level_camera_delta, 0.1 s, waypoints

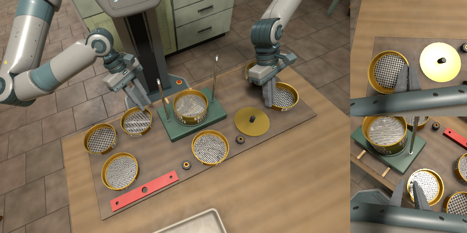R -176 570 418, 31 92 -25, -62 0 -78, 26. L 294 600 415, 24 91 -33, -81 0 -58, 4. Base. Camera 644, -9 84 53, 99 10 0

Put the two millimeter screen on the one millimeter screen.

R500526499500500500500 L500500500500500501496 B499500500
